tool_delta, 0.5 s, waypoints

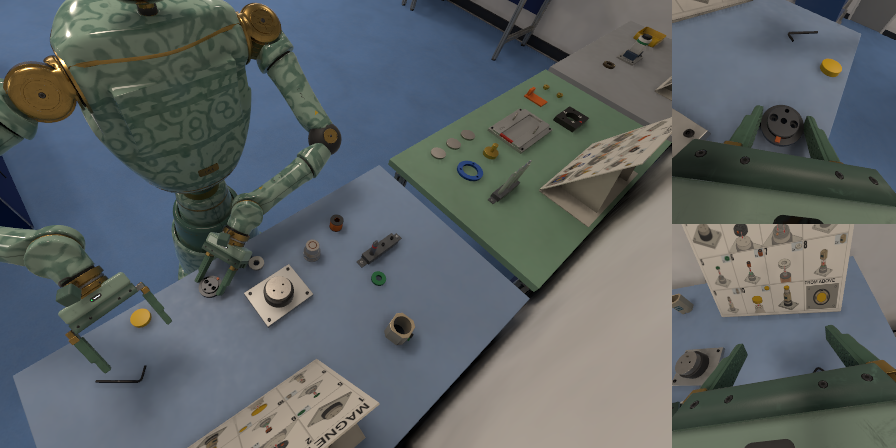R -301 686 181, 61 57 -56, -67 0 -74, 110. L -233 838 368, -40 55 -73, -87 2 49, 57. Base. Camera 855, 9 82 56, 99 -10 0

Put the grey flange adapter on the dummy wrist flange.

R500500500 L515497489504500498490 B500500500
